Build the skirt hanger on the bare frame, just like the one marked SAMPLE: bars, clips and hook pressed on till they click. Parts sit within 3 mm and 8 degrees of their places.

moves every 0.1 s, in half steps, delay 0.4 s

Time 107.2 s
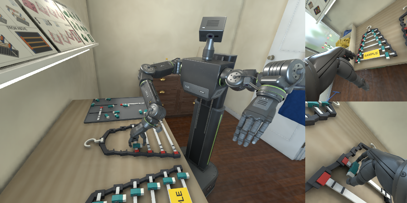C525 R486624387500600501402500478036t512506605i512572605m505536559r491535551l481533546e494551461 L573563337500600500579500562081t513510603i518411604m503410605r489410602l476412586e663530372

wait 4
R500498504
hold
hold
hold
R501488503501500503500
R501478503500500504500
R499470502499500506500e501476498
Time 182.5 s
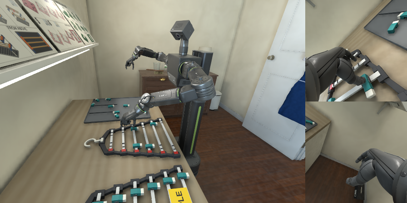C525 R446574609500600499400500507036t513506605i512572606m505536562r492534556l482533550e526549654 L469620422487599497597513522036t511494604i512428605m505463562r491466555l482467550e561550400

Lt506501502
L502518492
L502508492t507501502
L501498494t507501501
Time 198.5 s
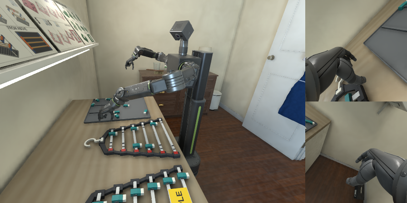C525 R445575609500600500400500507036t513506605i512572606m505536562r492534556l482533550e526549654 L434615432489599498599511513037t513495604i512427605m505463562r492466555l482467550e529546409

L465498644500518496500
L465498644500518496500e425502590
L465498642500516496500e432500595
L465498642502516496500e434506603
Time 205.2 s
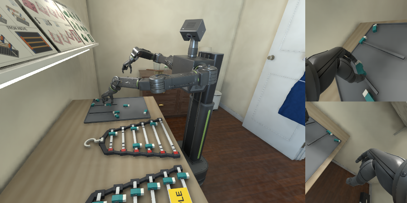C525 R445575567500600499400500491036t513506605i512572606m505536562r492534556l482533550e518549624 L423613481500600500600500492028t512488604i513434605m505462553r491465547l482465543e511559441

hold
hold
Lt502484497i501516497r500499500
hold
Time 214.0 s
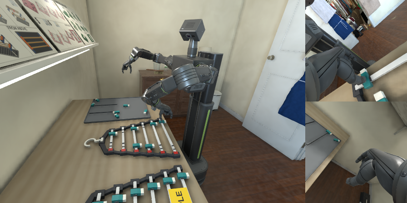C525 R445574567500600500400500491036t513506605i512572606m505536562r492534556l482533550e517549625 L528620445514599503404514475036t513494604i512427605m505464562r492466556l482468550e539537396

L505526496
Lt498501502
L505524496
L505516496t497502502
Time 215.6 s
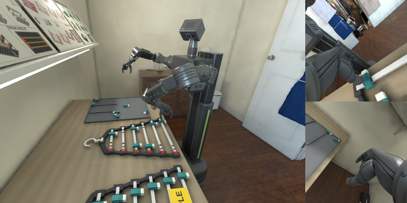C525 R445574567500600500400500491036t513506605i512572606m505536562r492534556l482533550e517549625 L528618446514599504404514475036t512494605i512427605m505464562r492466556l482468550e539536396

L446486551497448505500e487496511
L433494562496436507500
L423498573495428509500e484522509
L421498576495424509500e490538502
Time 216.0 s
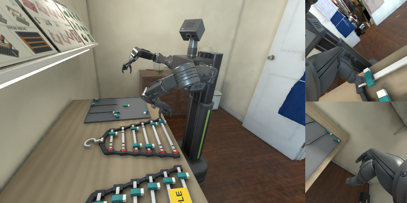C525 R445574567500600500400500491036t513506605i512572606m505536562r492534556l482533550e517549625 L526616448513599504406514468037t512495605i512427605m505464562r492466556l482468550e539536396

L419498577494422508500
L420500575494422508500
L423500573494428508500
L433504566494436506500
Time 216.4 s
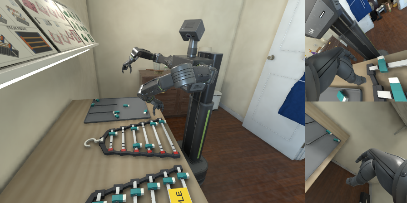C525 R445575567500600500400500491036t513506605i512572606m505536562r492534556l482533550e517549625 L514615459507600505425508435037t512495605i512427605m505464562r492466556l482468550e536536398

L449512550495450504500e476504524
L467522532498464504500e482514517
L484522517
L494516506499492502500
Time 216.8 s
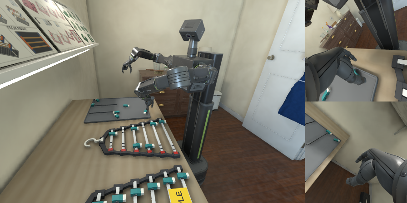C525 R445574567500600500400500491036t513506605i512572606m505536562r492534556l482533550e517549625 L499615472502600502461502408037t512495605i512427605m505464562r492466556l482468550e532540401

L499508502
hold
hold
hold
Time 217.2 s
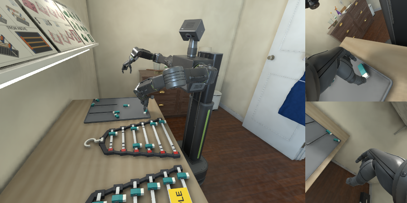C525 R445575567500600500400500491036t513506605i512572606m505536562r492534556l482533550e517549625 L493619478500600500480500402037t512495605i512427605m505464562r492466556l482468550e528541405

L502504496
L502510496502500501500
L502522496
L501530498
L503526499
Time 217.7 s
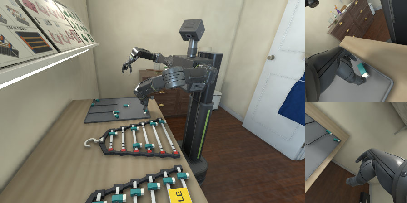C525 R445575567500600500400500491036t513506605i512572606m505536562r492534556l482533550e517549625 L493619478500600500481500402037t512495605i512427605m505464562r492466556l482468550e528541406

L503516499t500499500i500502500
L503508499t500497500i500504500
Li500504500
Lt500497500i500504500
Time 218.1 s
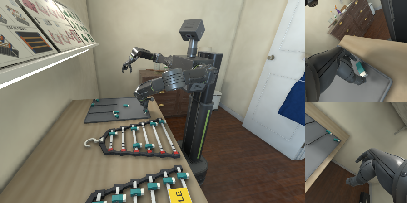C525 R445575567500600500400500491036t513506605i512572606m505536562r492534556l482533550e517549625 L493623478500600500481500402037t512495605i512427605m505464562r492466556l482468550e528544406

Lt500497500i500505500
Lt500497500i500505500
Lt500497500i500505500
Lt500500499i500501500
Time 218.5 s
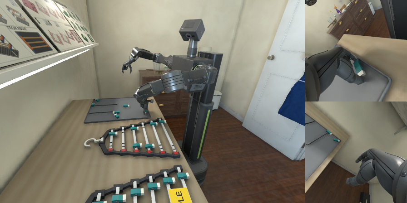C525 R445575567500600500400500491036t513506605i512572606m505536562r492534556l482533550e517549625 L493625478500600500481500402033t512493605i512430605m505464562r492466556l482468550e527546406

Lt501494499i501506499m500500499r500500499l500499499
L503494499t501488499i502512498m500500497r500500497l501500498
L504484497499498502500t501484498i502515497
L503462495499494502500m500500497l501500498
L502444488500488500500t501483498i501516497m500500497r500500498l501500498e515458488
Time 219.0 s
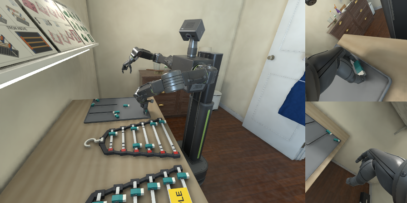C525 R445575567500600500400500491036t513506605i512572606m505536562r492534556l482533550e517549625 L493625478500600500481500402030t512491605i512434606m505464562r492466556l482468550e527545406

L503444477500472500500r500500498
L503454461501456498500m500500497r500500498l500500498
L503472447500440500500
L504486437500428500500m500500497r500500498l500500498e559468457
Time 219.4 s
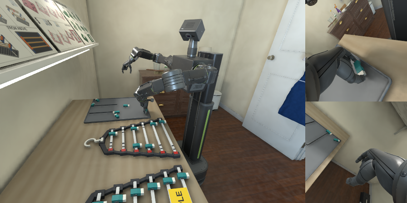C525 R445575567500600500400500491036t513506605i512572606m505536562r492534556l482533550e517549625 L493622477499600500482500402028t513490604i513435605m505464559r492467553l483467548e528543405

L503496434500422500500e560472459
L503498434500422500500e552470471
L502498445501434498500m500499499r500499498l500499499e538464484
L505498457503446499500e526470493
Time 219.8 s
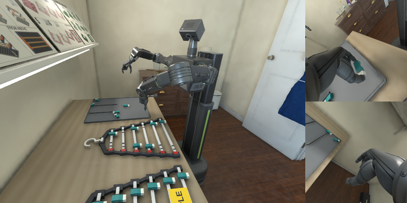C525 R445575567500600500400500491036t513506605i512572606m505536562r492534556l482533550e517549625 L493614471500600500506500400028t513490604i513435605m505464556r492467551l482467546e535534400

L505500464501456498500e527484487
L505500464500458500500e536516474
L503498456500446500500e559560452
L501498442500432500500m500499499r499499499l500499499e575582444
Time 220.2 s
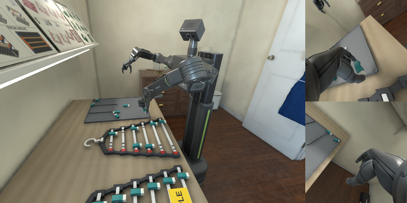C525 R445574567500600500400500491036t513506605i512572606m505536562r492534556l482533550e517549625 L493614460500600500550500413028t513490604i513435605m505463554r492467549l482467544e545528394

L501498430499422502500e571576456
L502500428499418502500e560554468
L502500431499418502500
L501500435500420500500
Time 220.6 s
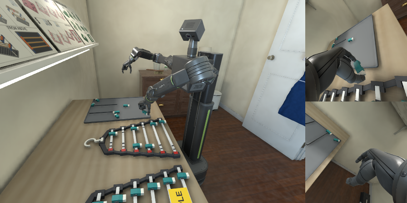C525 R445575567500600500400500491036t513506605i512572606m505536562r492534556l482533550e517549625 L493614454501600501572500431028t513490604i513435605m505463553r492466548l482466544e551530390

L501502437500426500500
L502506445500434500500
L504518459500450500500
L502530474500468500500
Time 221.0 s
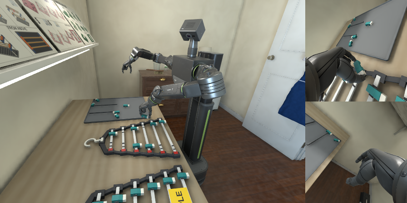C525 R445574567500600500400500491036t513506605i512572606m505536562r492534556l482533550e517549625 L493614441500600501596500472029t513490604i513435605m505462553r491465547l482465543e563542383

L502530488500484500500
L502520496
L503508499e493500501
Le496498500
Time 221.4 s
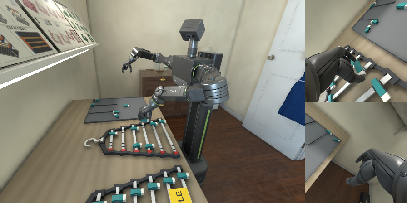C525 R445574567500600500400500491036t513506605i512572606m505536562r492534556l482533550e517549625 L493615431500600501599500513029t513490604i513435605m505462553r491465547l482465543e566546382

L503500499
hold
hold
L502506501497500501500
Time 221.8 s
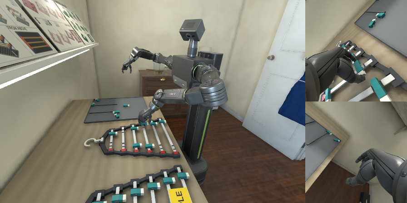C525 R445574567500600500400500491036t513506605i512572606m505536562r492534556l482533550e517549625 L493619430500600501598500520029t513490604i513435605m505462553r491465547l482465543e565548382

L502512501495500502500
L502514501
L502514501
L500512500
L502512501t501488499i501512498r500499500
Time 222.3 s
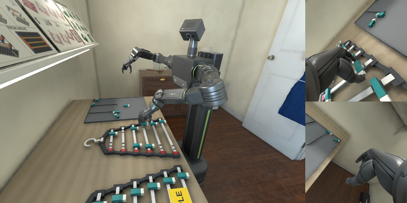C525 R445574567500600500400500491036t513506605i512572606m505536562r492534556l482533550e517549625 L493620430500600501598500520029t513490604i513435605m505462553r491465547l482465543e565548382

L503508499t500496500i500504500
Lt500501500i500499500r500501500
L503500499t500501500i500499500r500501500
Lt500502500i500499500
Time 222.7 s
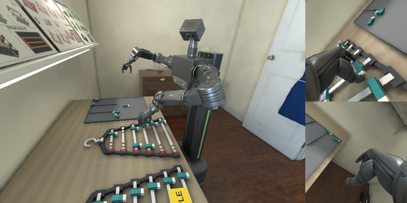C525 R445574567500600500400500491036t513506605i512572606m505536562r492534556l482533550e517549625 L493622430499600499598501520029t513490604i513435605m505462553r491465547l482465543e563549382

Lt500502500i500498500
Lt500504500i500495500m500501501r500500501l500500501
Lt500502500i500495500m500501505r500500503l501502502
Lm500502506r500501503l500501504
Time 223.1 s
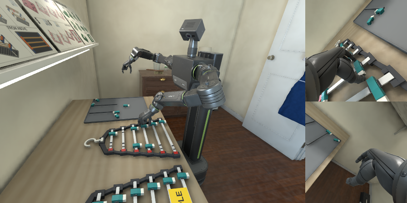C525 R445575567500600500400500491036t513506605i512572606m505536562r492534556l482533550e517549625 L493623430499600499598501520031t513491604i513433605m505462553r491465547l482465543e563550382

Lm500501506r500501506l500501503
Lm500500505
Lm500500504l500500503
hold
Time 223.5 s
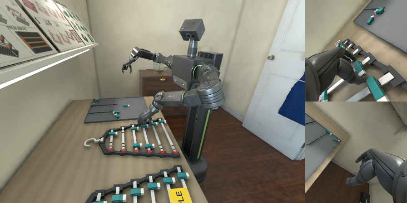C525 R445574567500600500400500491036t513506605i512572606m505536562r492534556l482533550e517549625 L493623430499600499598501520036t513494604i512429605m505463554r491466548l482466544e563550382

Lr500500501
Lr500500501
Ll501500501
L502498501
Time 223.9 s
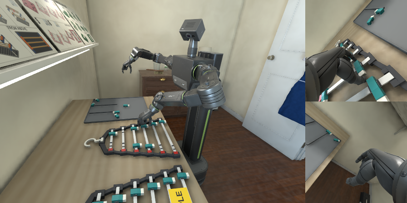C525 R445575567500600500400500491036t513506605i512572606m505536562r492534556l482533550e517549625 L493623430499600499598501520036t513494604i512428605m505464561r492467554l482467547e563550382

L502490501
L503482499499500502500
L501476498500500504500
L498476499498500508500
L488482498499500511500e495492502
L473486495498500512500
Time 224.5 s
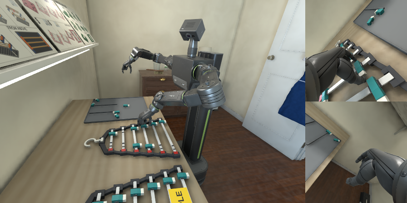C525 R445575567500600500400500491036t513506605i512572606m505536562r492534556l482533550e517549625 L493622430499600499598501520036t513494604i512428605m505464562r492467555l482467550e563550382

L463492494498500512500
L458498494499500511500
L464502495500500509500
L475502496501500507500
